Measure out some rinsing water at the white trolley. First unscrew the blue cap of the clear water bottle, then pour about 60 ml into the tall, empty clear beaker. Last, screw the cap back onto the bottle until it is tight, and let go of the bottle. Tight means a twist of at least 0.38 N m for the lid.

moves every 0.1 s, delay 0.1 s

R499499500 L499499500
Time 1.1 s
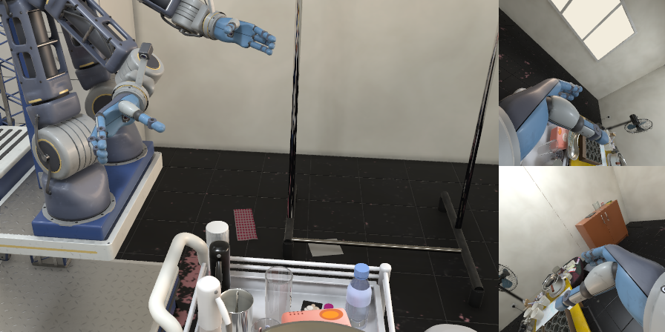C529 R453601450558518420418509443081t513490603i518589604m503590605r489590602e385552533 L499587544521492402406471482081t513510603i518411604m503411605r489410602e390552584

hold
Ri501500500r500491501
Rm501500500r500464495
Ri502500500m502500500r502447472
Rr502458456
Rr502482465
Rr501497483
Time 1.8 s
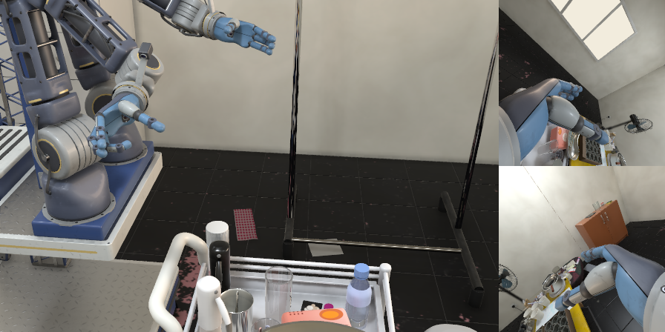C529 R453601449557518420418509443081t513490603i520589604m505590605r491536576e385552533 L499586544521492402406471482081t513510603i518411604m503411605r489410602e390552584

Rr500499494
Rt500501500i500499500m500499500r500500495 Lt500499500i500501500m500501500r500501500
R506500499499498501500t500512501i500486501m500488500 L500505501502500502500t500496501i500505501m500505500r500505500
R517500496498495502500t500512501 L502514503504499505500t500495501i500506501r500505500
R530501494497491504500t500507501i500495500m500489500 L505524506506497509500t500495501m500505500r500505500
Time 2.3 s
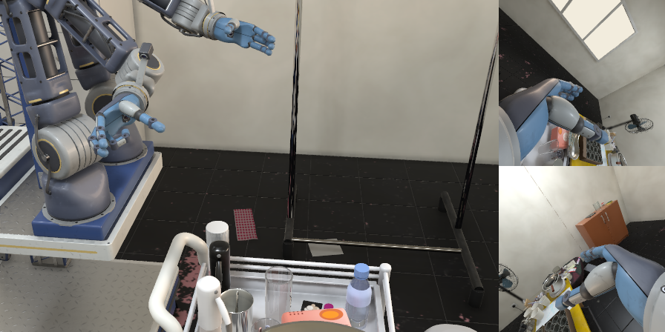C529 R454601449558518421419508442079t513493604i520584605m505586605r491533556e385552532 L499587544521494402406470482081t513509604i518413605m503412605r489412602e390552584

R541503493496488506500t500505500i500497500m500495500 L506532508509496512500t500491502i500504501m500501500
R547506494496487506500t500508500i500496500 L506537511511496513500t500481501i500510501m500504500
R547509495497486506500t501527498i499486500m500489499r500500498 L506538514511495513500t500501500i500499500m500501500
R546511497497486506500t500512500i500494500m500493499r500500499 L505537517512494513500i500496499
R546514498497486506500t500493500i500504500m500502500r500500501 L504536518512494512500i500495499
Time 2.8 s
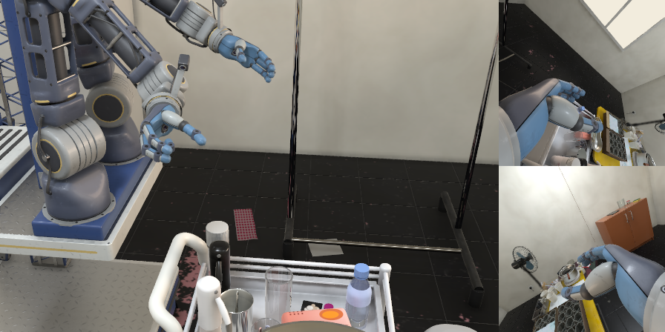C529 R476604446572520433433496426048t513511605i520571605m505573605r491534555e401550522 L503606549527515405416455469061t513494606i518423606m503418605r490417602e396551585

R545517500498486506500r500500501 L504535521512494512500t500504499
R543519502499485505500 L503534524513493511500
R542521503499485505500 L503532527514492509500
R541524504499486506500 L503531528514492508500
R539527507500486506500 L504529531514492508500
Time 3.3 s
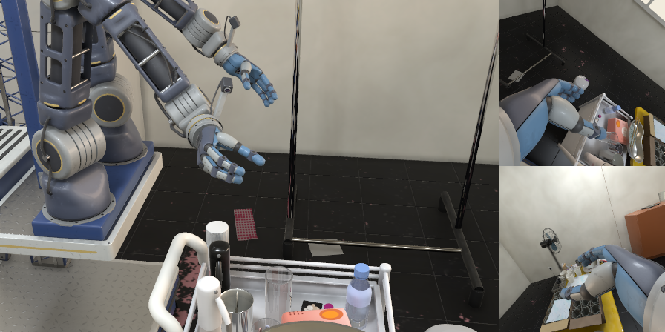C529 R501614447585527454456487411057t513505605i520575606m505575605r491534555e418552512 L505626562532542415432449448074t513504605i518418605m503417605r490417602e403550585

R537528508501486505500 L504527534515491506500
R536530509501486505500 L505524536516491504500
R534531511501486506500 L507521537516492502500
R526526510501489505500 L507515531513494500500
R514516507501493502500 L505508520508496498500
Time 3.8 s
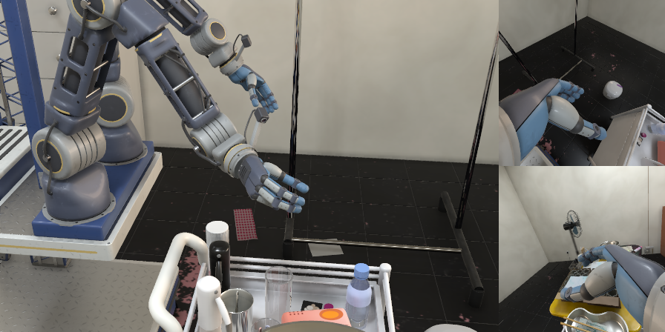C529 R523631453590537477482485403058t513504605i520575606m505575605r491534555e435558503 L509641581539567437447460425074t513504605i518418605m503417605r490417602e412550586

R508509504500496501500 L503504512505498498500
R506508503500497501500 L502503510504499499500
R506509504501496502500 L502503511504498499500
R506508504501496502500 L503503510504498498500
R507508504500497501500 L504502510504499497500
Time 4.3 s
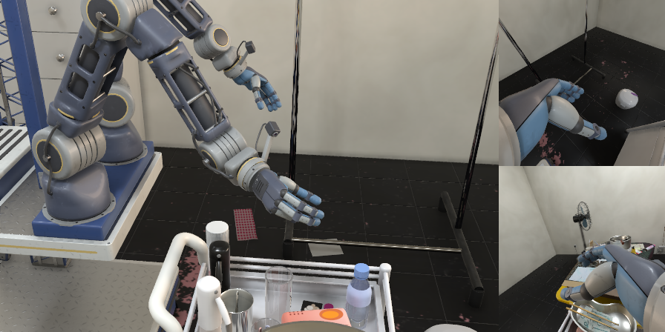C529 R529639456590541486492485401058t513504605i520575606m505575605r491534555e441561500 L511645589543573447450470419074t513504605i518418605m503417605r490417602e416550587

R508509504500496501500 L504502511504499497500
R510515506501494502500 L507502513505500495500
R513520509502493503500 L511501515506500492500e514502502
R515524511502492504500 L514499515506501490500e516502501
R517529514502490504500 L517496512505503487500
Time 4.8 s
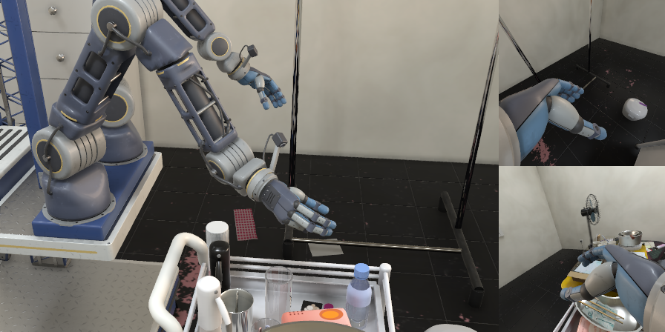C529 R534647459590544496502487401058t513504605i520575606m505575605r491534555e446565496 L515646596550574454450482415074t513504605i518418605m503417605r490417602e421551589

R518536516502488505500e521521482 L518493508502505484500
R517540518503487505500 L516491500499507484500
R516541520503487506500 L513490493496509485500
R514541522503487506500 L509488489494510486500
R511541522504488505500 L506487487493510487500
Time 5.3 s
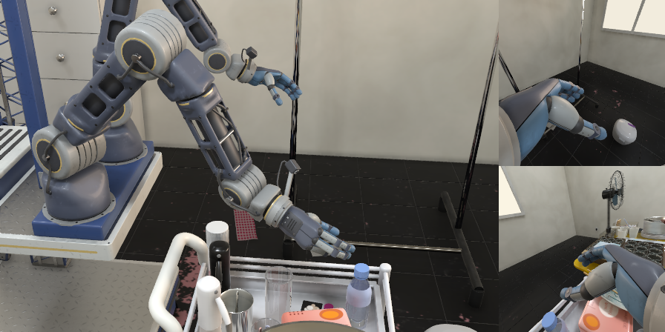C529 R544667469584552517524492403058t513504605i520575606m505575605r491534555e457576488 L525642598563559450438498421074t513504605i518418605m503417605r490417602e430552591

R507535518503490504500 L503488485491511488500
R504527514502492504500 L501488484490512489500
R501515509502495502500 L498487483490512490500
L495487483490512491500
R500499500500500500500 L492487484489512493500
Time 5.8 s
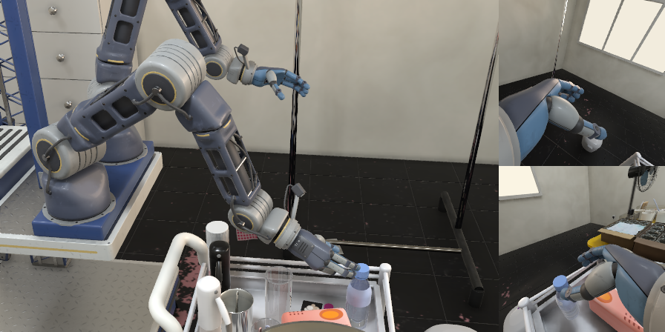C529 R548684479575557533540500409058t513504605i520575606m505575605r491534555e465587483 L527635589561535429423502436074t513504605i518418605m503417605r490417602e435554595

L491487485488512494500
L489486485488513494500
L487486485488513494500
L487488488490511495500
L489491491493508497500
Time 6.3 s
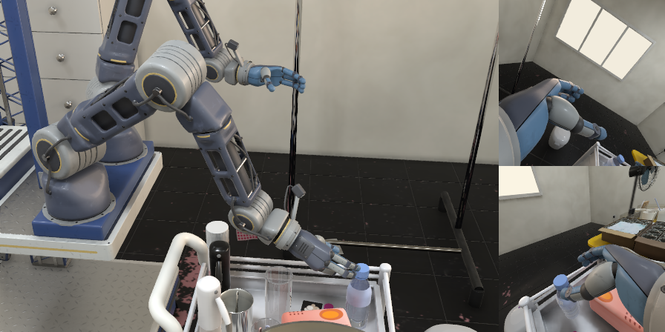C529 R548684479575557533540500409058t513504605i520575606m505575605r491534555e465587483 L521627580544511411411500455074t513504605i518418605m503417605r490417602e438555598

L493494496496505498500
L497497499
hold
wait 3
R499498500
hold
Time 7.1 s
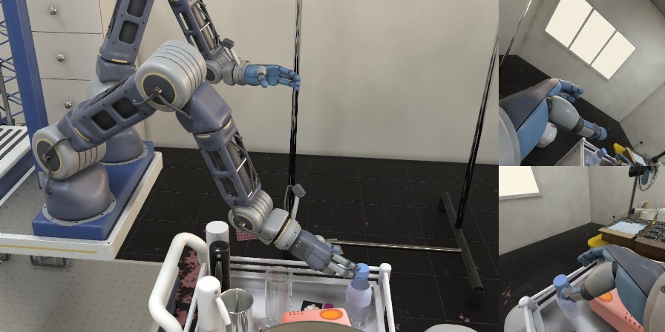C529 R548684479575557533540500409058t513504605i520575606m505575605r491534555e465587483 L518624577537504407407500463074t513504605i518418605m503417605r490417602e438555599

hold
hold
R504504503
R509509505
R513512506
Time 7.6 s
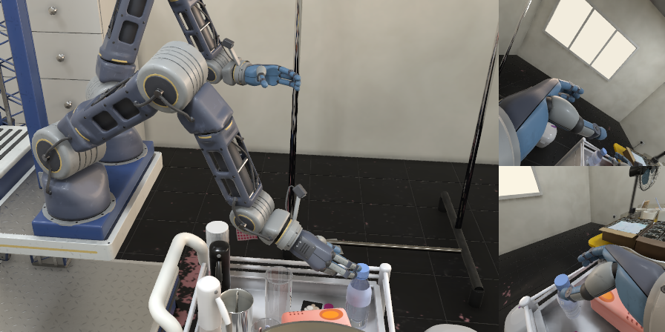C529 R549685479575557533540500409058t513504605i520575606m505575605r491534555e466588483 L518624577537504407407500463074t513504605i518418605m503417605r490417602e438555599

R514513507
R512511506
R509509505
R507507504
R506505503t500504500i500496500m500496500
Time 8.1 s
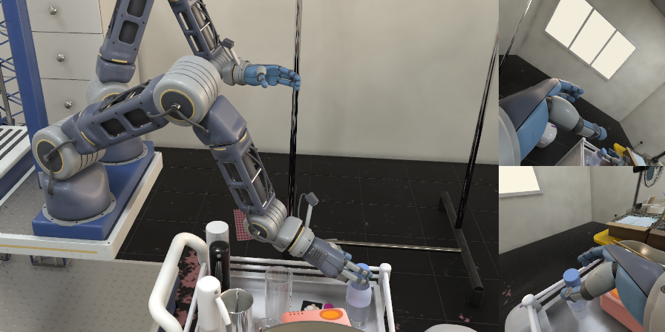C529 R556692482575557533540500409058t513504605i520575606m505575605r491534555e472595485 L518624577537504407407500463074t513504605i518418605m503417605r490417602e438555599

R505504502t500508500i500497500
R503503502t500503500i500497500
R501501501t500511499i500494500m500494499r500500499
Rt500499500i500499500m500499500r500501500
Rm500501500r500500501
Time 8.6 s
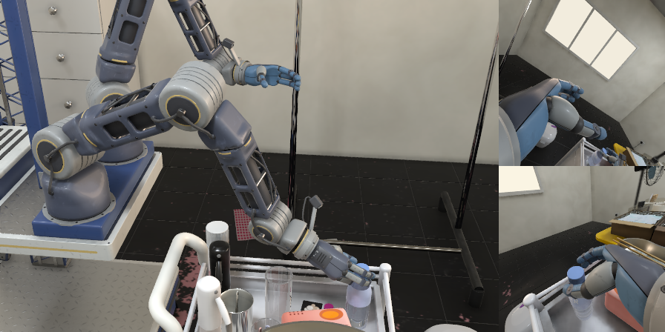C529 R558694483575557533540500409043t513513604i520569606m505568605r491534555e474598485 L518624577537504407407500463074t513504605i518418605m503417605r490417602e438555599

Rt500503500i500495500m500496501r500500501
Rt500504500i500496500m500495500
Rt500504500i500495500m500495500
Rt500504500i500494500m500495500
Rt500504500m500495500
Rt500504500i500494500m500495500
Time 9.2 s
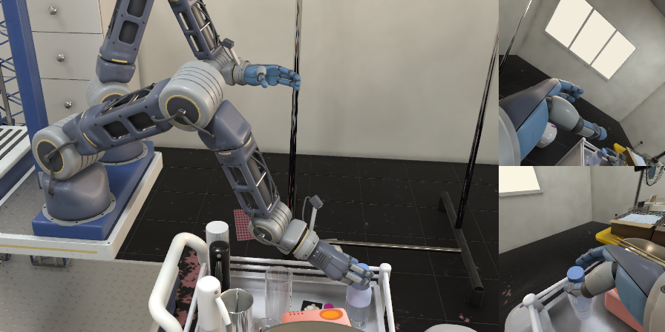C529 R558694483575557533540500409036t513515605i520563606m505563605r492534556e474598485 L518624577537504407407500463074t513504605i518418605m503417605r490417602e438555599

Rt500504500i500494500m500495500
Rt500505500i500494500m500495500
Rt499500500i500499500m500495500
Rt500513497i499493498m500495498r500500499
Rt502527491i499487496m500490495r500500497
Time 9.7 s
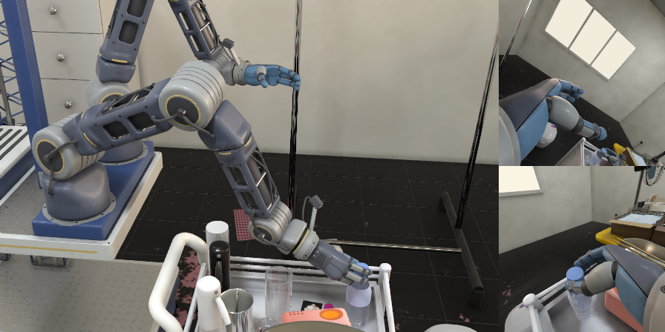C529 R558694483575557533540500409027t513518605i520557606m505557606r492534556e474598485 L518624577537504407407500463074t513504605i518418605m503417605r490417602e438555599

Rt504536485i498482494m499485493
Rm499485493r500500498
Rt504534485i497481493m499483493r500500498
Rr500500498
Rr500500498
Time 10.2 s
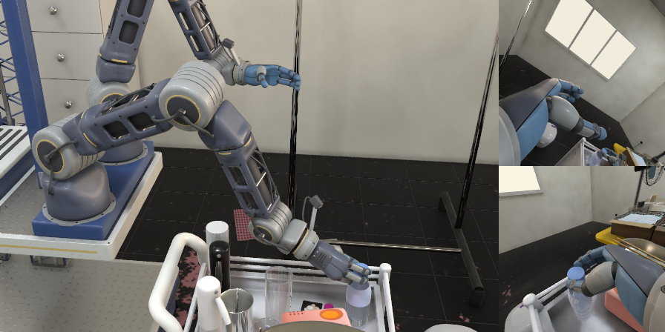C529 R558694483575557533540500409023t513521604i520557606m504557605r492534552e474598485 L518624577537504407407500463074t513504605i518418605m503417605r490417602e438555599

hold
Rr500500498
hold
hold
Ri498480493r500501498
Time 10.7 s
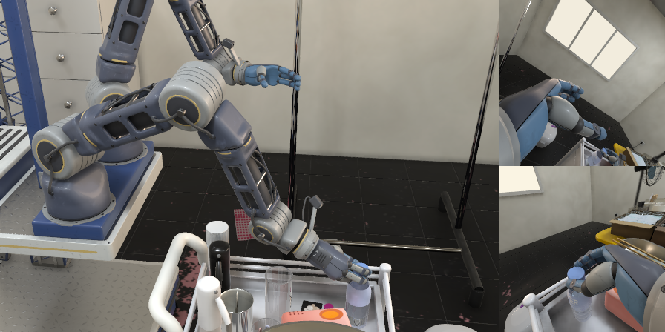C529 R558694483575557533540500409023t513521604i519557606m504557605r492534549e474598485 L518624577537504407407500463074t513504605i518418605m503417605r490417602e438555599

hold
R500496500
R499491500
R499483500r500501499
R500474500
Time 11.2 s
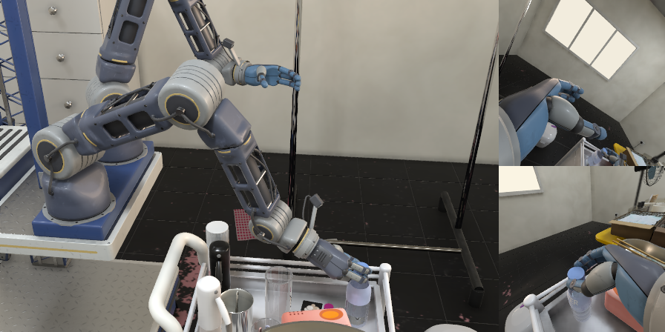C529 R558692483575557533540500409023t513521604i519557606m504557605r492535548e473596486 L518624577537504407407500463074t513504605i518418605m503417605r490417602e438555599

R500464500
R499456500
R498452501
R497451503
R494452507
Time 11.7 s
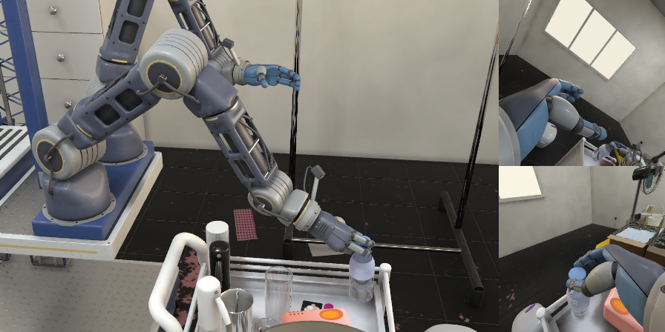C529 R557673483575557533540500409022t513521604i519555606m504557605r491536547e464582490 L518624577537504407407500463074t513504605i518418605m503417605r490417602e438555599

R489454513500499500500
R482460520 L500503496
R477468526500498500500 L503510489500501500500
R473476531 L506518479500502499500
R470483534500498500500 L507526471500503498500
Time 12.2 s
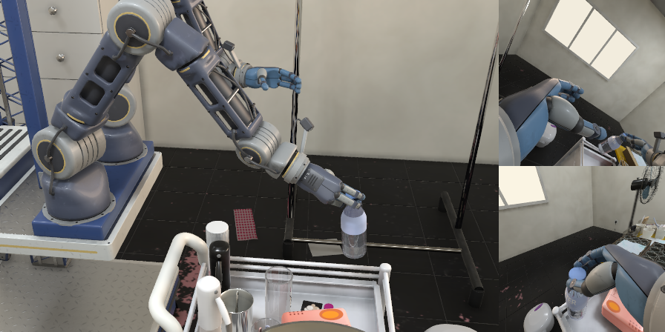C529 R550651492574557534542500409022t513521604i519555606m504557605r491536547e449566500 L519626575537504407407500463074t513504605i518418605m503417605r490417602e441556599

R469487536 L506530466
R469489536500498500500 L504531464500501499500
R469490536500498500500 L502530464
R469490536500498500500 L499530463e536525484
R472491533500498500500 L497528462499499500500e533525480
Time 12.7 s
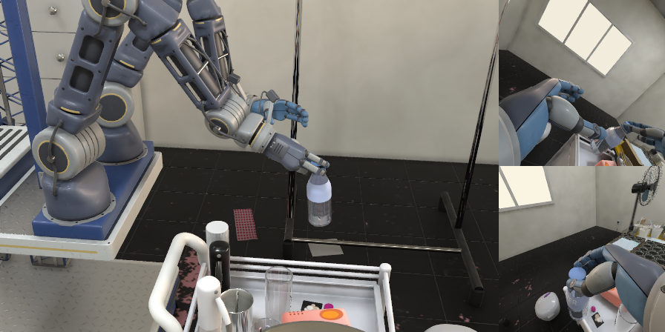C529 R534644511573557536545500411022t513521604i519555606m504557605r491536547e435557512 L522642557534503406406502466074t513504605i518418605m503417605r490417602e461567598

R477492526 L494527462499498501500e530525478
R485495516 L493524466500498501500
R493497507500499500500 L493518473501498502500
Rt502533486 L495511482
L497504492
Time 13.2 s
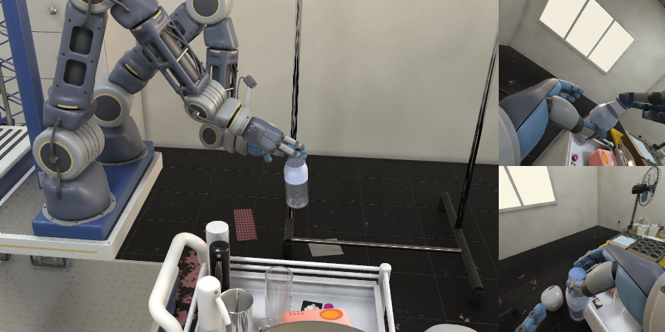C529 R523641523572558538547500412022t513521604i519555606m504557605r491536547e427553518 L520656538536503407407500464074t513504605i518418605m503417605r490417602e475579587

hold
hold
hold
hold
L502500494
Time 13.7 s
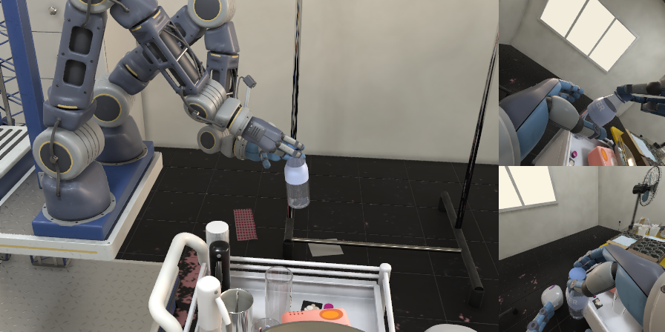C529 R523641523572558538547500412022t512521604i519555605m504557605r491536547e427553517 L519658536537504407407500463074t513504605i518418605m503417605r490417602e476580585

L506500486500499499500
L509501479
L510501474501500498500
L510501473
L510501475501500498500
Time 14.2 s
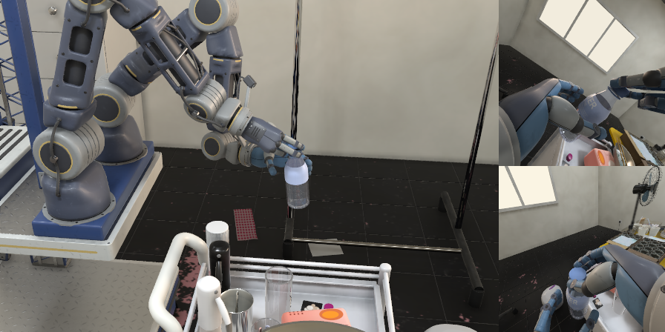C529 R523641523572558538547500412022t512521604i519555605m504557605r491536547e427553517 L523658528537503407407502463074t513504605i518418605m503417605r490417602e478582581

L509501478
L507501482501500499500t500496500i500504500m500504500r500504500
L505500487501500499500t500486501i500508501
Rt505533486m501482492 L503499492t500497500i500503500
L501499496t501482500i500510501m500506500
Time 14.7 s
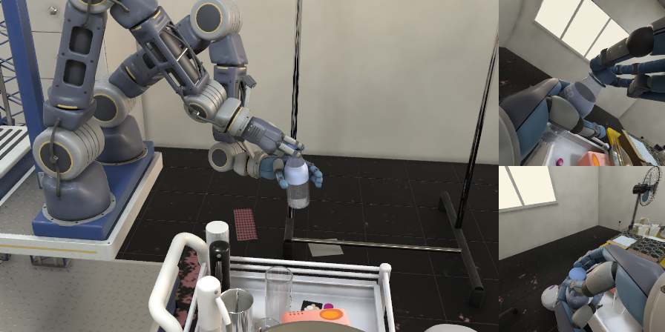C529 R523641523572558538547500412022t512521604i519555605m504557605r491536547e427553517 L528659517537504407407505463065t513499605i518422606m503420605r490420602e480585575

Lt500504499i500498499m500501500
Lm500499500
L499499500t499501499i500501499m500505500r500505500
Lt500497500m500505500
Lt500496500i500506500m500505500r500505500
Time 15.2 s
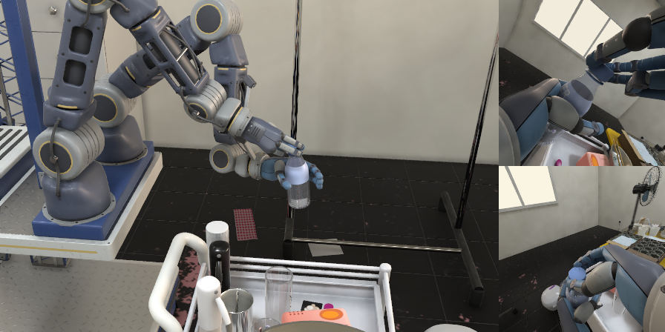C529 R523641523572558538547500412022t512521604i520555605m506557605r491536547e427553517 L528659516537504407407505463060t513496605i518424605m503424605r490422602e480585574

Lt500496500i500506500m500505500r500505500
Li500506500m500505500r500505500
Lt500496500i500505500m500505500r500505500
Lt500496500i500505500m500505500r500505500
Lt500496500i500505500m500505500r500505500
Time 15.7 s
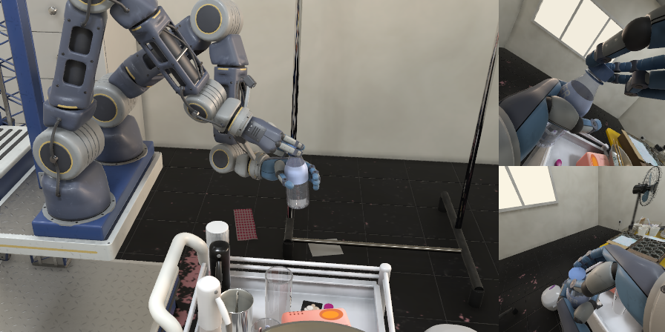C529 R523641523572558538547500412022t512521604i520555605m506557605r491536547e427553517 L528659516537504407407505463045t513490605i518433605m504432605r490430602e480585574

Lt500496500i500505500m500505500r500505500
Lt500496500i500499500m500505500r500505500
Lt500501500m500505500r500505500
Lm500505500r500505500
Lm500505500r500505500
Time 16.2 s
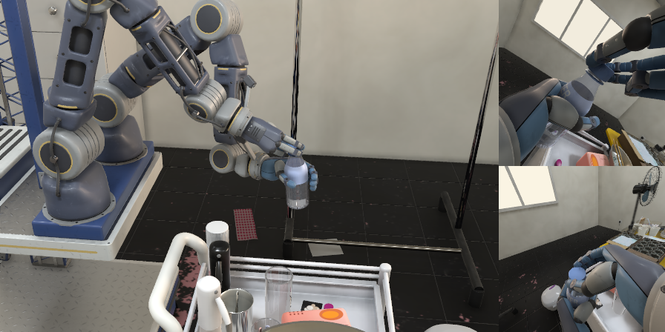C529 R523641523572558538547500412022t512521604i520555605m506557605r491536547e427553517 L528659516537504407407505463035t513486605i518436605m504440605r490438602e480585574

Rt505534486m499483493 Lm500505500r500505500
Lm500505500r500505500
Lm500505500r500505500
Lm500505500r500499500
Lm500505500r500498500
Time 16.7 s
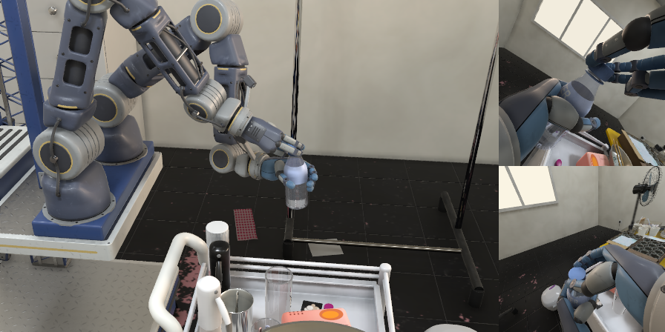C529 R523641523572558538547500412023t513521604i520555605m506557605r491536547e427553517 L528659516537504407407505463034t513488605i518435605m504448605r490445602e480585574

Lm500505500
Lt501487498i500506499m500502498r500502500
Lt503465489i500518496m500507495r500505499
Rt505534485 Lt506452476i499527491m501512493r500507498
Lt506458475i499525490m501515492r501510497
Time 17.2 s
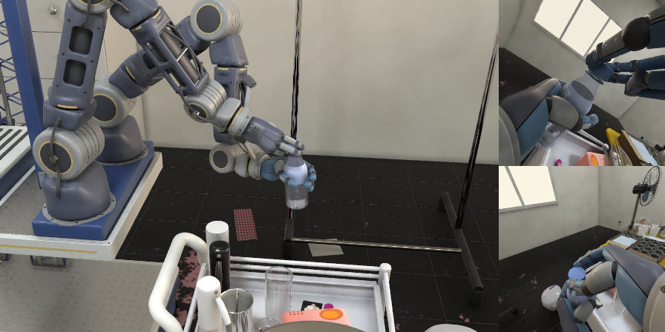C529 R524641523572558538547500412023t513521605i520555605m506557605r491536547e427553517 L528659516537504407407505463016t513477603i518442604m504453604r490445602e480585574

Lt504467480i500517493m500512494r501509497
Lt503471483i500511497m500508496r501508497
Li499507499
Lt504469482i499508498m501505498r500504499
Lt504468480i500510496
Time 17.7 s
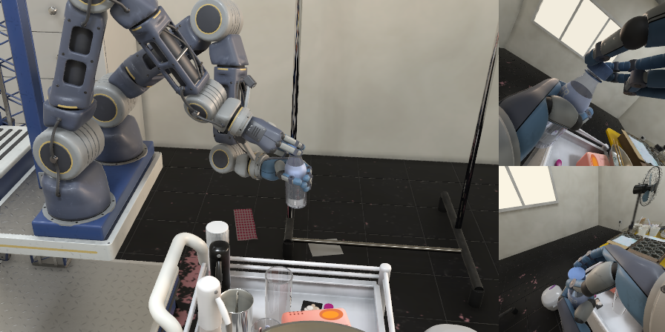C529 R524641523572558538547500412023t514521605i520555606m506557605r491536547e427553517 L528659516537504407407505463000t514469600i517453601m503461600r490454599e480585574

hold
Rt503527490i498486495m499487495
Rt501509498i499495499m499495499
Rt500499500i500501500m500501500 Li499508498r500504499
Rt500497500i500503500m500503500
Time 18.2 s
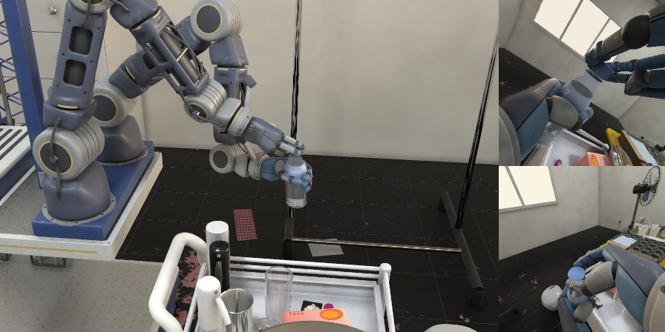C529 R524641523572558538547500412024t514520605i520556606m506557605r491536547e427553517 L528660516537504407407505463000t514469600i518454600m506461600r490454599e480585574

Rt500496500i500505500m501505500
Rt500491499i500511499m500511499r500499504 Lt504468481i499510496
Rt499493500i500509500m500507500
Rt499497500i500505500m499504500r500500505
R499500500501500499500r500499505
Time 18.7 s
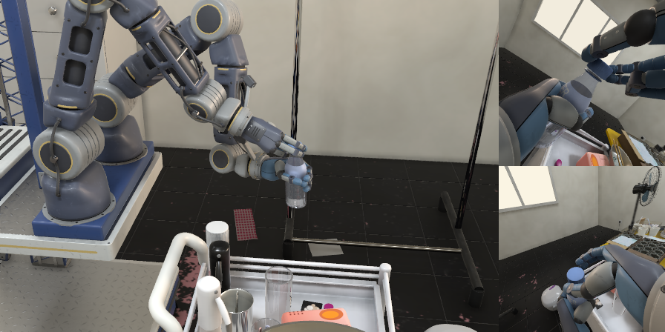C529 R523641523572557538547500412042t513511604i520566605m506566605r492535550e427553517 L528660516537504407407505463000t514469600i517453600m506461600r490454600e480585574

R498501500503500496500
R498502500505500494500t500501500r500499503
R498501500
hold
R499499501500500499500
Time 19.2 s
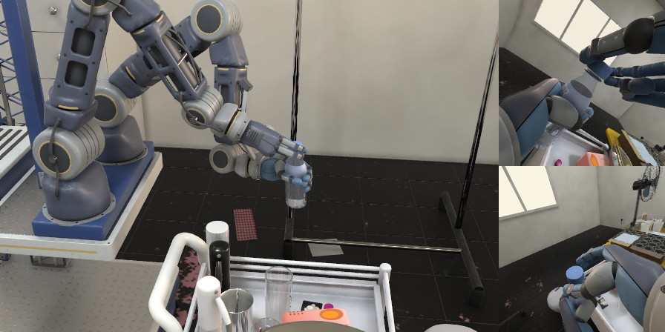C529 R523642523575551541547501412043t513511605i520567606m505567605r492534555e428554516 L528660516537504407407505463000t514469600i517453600m506461600r490454599e480586574

Rt500505500i500495500m500495500
hold
Rt500505500i500494500m500495500
Rt500504500i500494500m500495500 Lt503468481i500509497m499504498
Rt500504500i500494500m500495500
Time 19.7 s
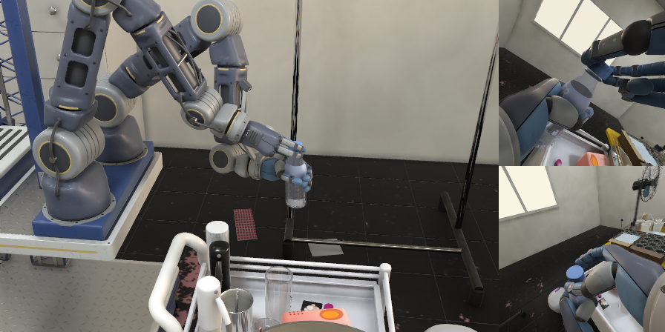C529 R523642523576551541547501412033t513516605i520562606m505562605r492534555e429554516 L528660516537504407407505463000t514469600i517453600m506461600r490454599e480586574

Rt500504500i500494500m500495500
Rt499500500i500498500m500495500
Rt501512497i499493498m500495498r500500499
R499499500t502526492i498487496m499490496r500500497
Rt504535485i498483493m499485493 Lm499504499r501504498
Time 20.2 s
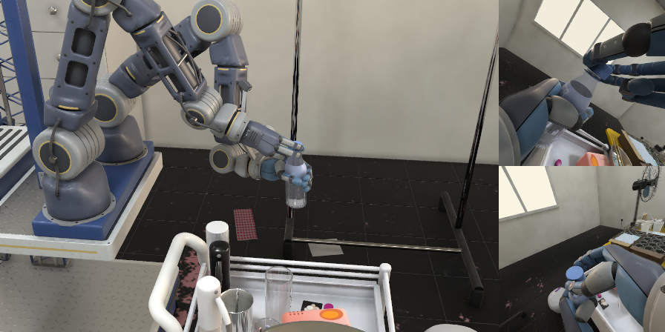C529 R523642523576551541547501412026t513518605i520557606m506557605r492534555e429554516 L528660516537504407407505463000t514469600i518453600m505461600r490454600e480586574

Rr500500498
Rt504534485i498481493m500484493r500500498 Lt503469481r501506497
Rr500500498
Rr500500498
hold
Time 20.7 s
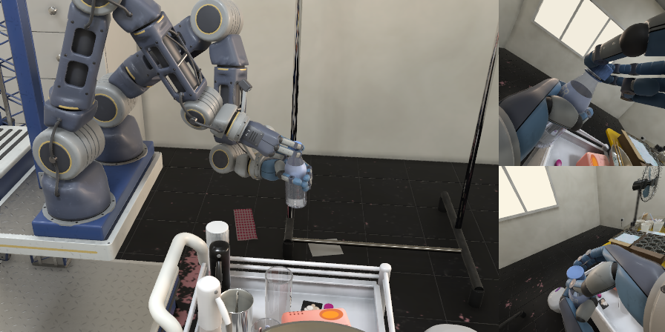C529 R523642523576551541547501412023t513521604i521556605m506557605r492534551e429554516 L528659516537504407407505463000t514469600i518453600m505460601r491455598e480585574

Rt504539481i496478492m498481491r500500498
Rt507548469i495472487m497475486
R500498500500498500500t507549467r500501498
R500498499499490499500t508551465i494470485m497473485
R500499498499481499500i496469485r500501499
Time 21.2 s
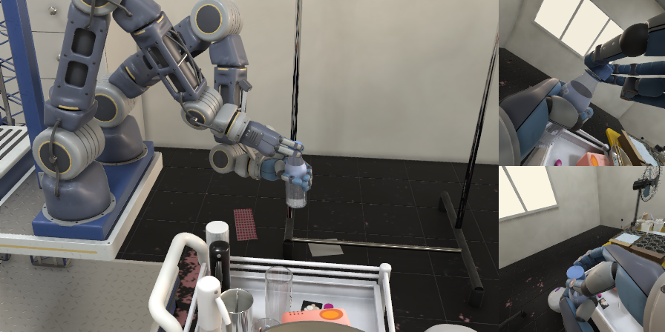C529 R523642523575551542548501412022t514521604i519556605m506556604r492534549e429554516 L528659516538504407407505463000t514469600i518453600m504460601r491455598e480585574

R501499498499476499500m498473486r500501499e500502477
R501498498499474499500
R501498499499474499500t505552464i496471486m499476487r500501499
R501498500499473499500
R501498500499472499500t503552464m499477488 Lt503470483m500504498
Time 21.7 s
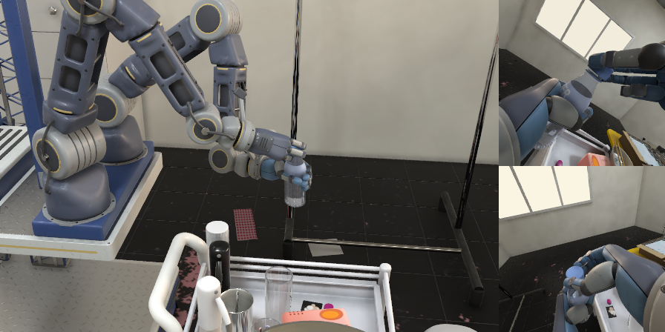C529 R524642522554551567578498438022t518519605i519554605m504554603r492536547e429555505 L528659516539505408408505462000t514468599i518454600m504461601r491456598e479585574

R501498500499471498500
R501498501499471498500
R500499501500474499500t501553464i496473487m499478490e513514477 L499500499500507500500
R499499501500484500500 L498500498500518501500
L497500498500526501500
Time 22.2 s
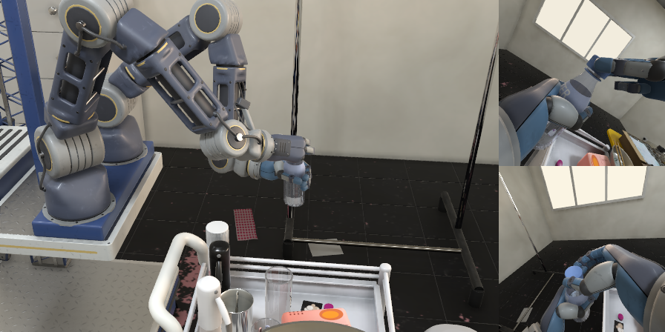C529 R524642522520553583598494480022t519519605i520554605m505553603r492536547e434562490 L528659516537505407407506463000t514467599i518454600m505461601r491457597e479585574

Rt503552464i495471486m499476487 L495499500501529501500e503499520
Rt505551465m499474485 L494499500501530502500e502500517
L495498501501530502500
R499500501 L496498502502525501500
L498498502502514501500
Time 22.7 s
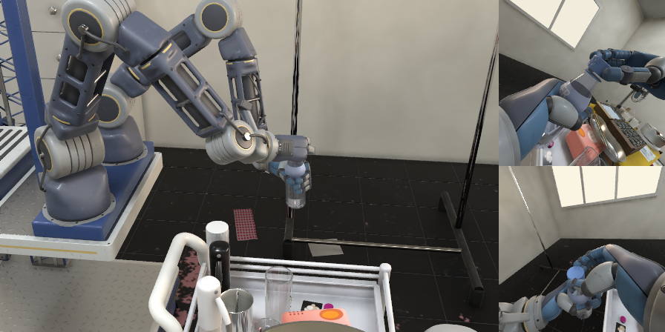C529 R524642522515553584599495486022t512521604i520556606m505556605r492536547e435562489 L524660514488506401401504513000t513467599i518455600m505461601r491457598e481586583

hold
L500498501i499507498m499504497
hold
Rt504535484i497480492m500483492
Rt500507499i500496499m500497499 Li500509497m501501501
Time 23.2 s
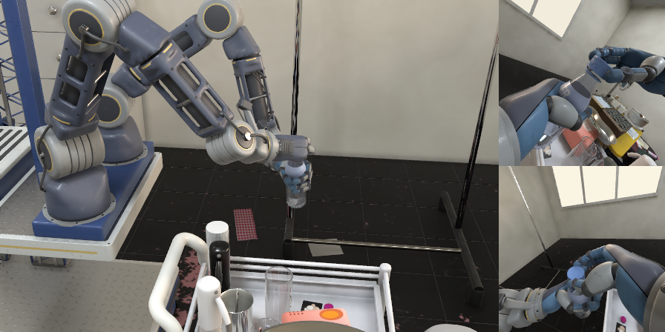C529 R524642522514553584599495486022t511521604i520556606m504556605r492536547e435562489 L523660515476508403403503524000t513467599i517454600m503462600r491457597e481586585

Rt500498500i500502500m500501500
Rt499496500i499503500m500503500
Rt499492499i499506499m500506499r500499501 Lt504471484i500508497m500504497r500503499
Rt500484499i499516498m500518499r500499504
Rt501489500i499517498m500519499r500498506
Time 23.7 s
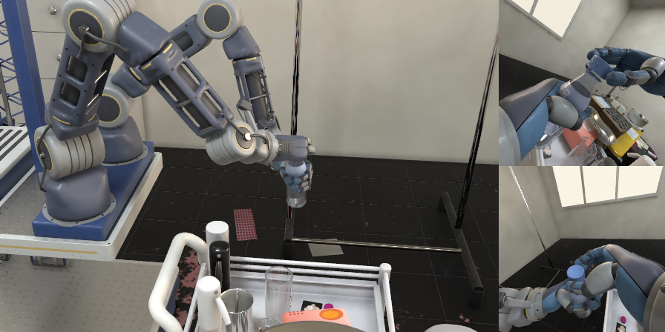C529 R524642522514553584599495486032t512516604i520561606m505561605r492536547e435562489 L523660515476507403403503524000t513467599i518454601m504461601r491457597e481586585

Ri500508499m500508500r500498505 Lm501502499
Rt501500500i500500501m500498500r500499504
Rt500501500i500497501r500500503
R499499500500501501500 L498498499499502500500
R499498500498504502500 L495497498496509502500
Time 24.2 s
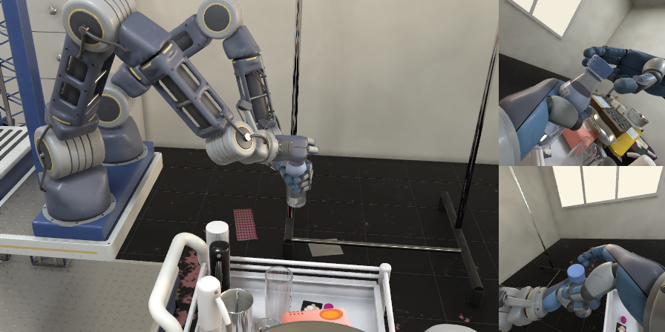C529 R524642522514553584599495486054t513506604i520573605m505573605r492533554e435562489 L523660515476507403403502525000t514468599i518454600m504461600r491457597e481586585

R499497501495508504500i500499500 L494496498494512504500
R499497502493511506500 L496497499
R498497502493513508500
R499497501493514508500 L499499500
R499498501493515508500
